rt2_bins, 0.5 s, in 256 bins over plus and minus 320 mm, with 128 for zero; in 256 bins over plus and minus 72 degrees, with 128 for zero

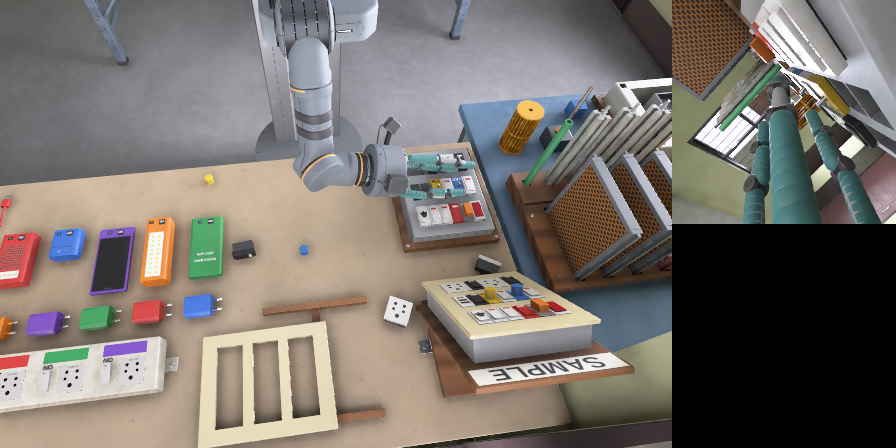R 613 280 89, 0 97 -25, -1 -25 -97, 54. Base. Camera 1081 -36 773, -49 7 -87, 13 99 1

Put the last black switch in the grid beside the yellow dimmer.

0 136 81 127 78 144 109 155 128 128 128
